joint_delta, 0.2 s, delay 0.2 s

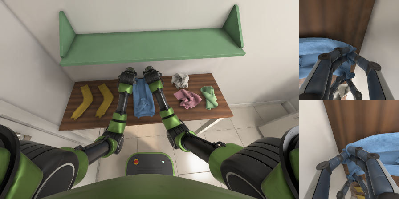R joints -24 22 94 -19 -55 -154, 685 16 879, 37 13 -92, -93 -3 -38, 0, tips 0 -9 146, 12 4 145, -12 4 147. L joints -12 15 103 -15 -58 -158, 676 121 879, 38 -6 -92, 92 13 37, 0, tips 0 8 145, 12 -7 146, -12 -6 147. Torso joints 540. Base. Camera 103 1 1531, 52 0 -85, 0 -100 0

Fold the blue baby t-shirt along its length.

R475412638435549538500t500524487i500485492m500481490 L471412626434565545500t500476486i500518491m500520490
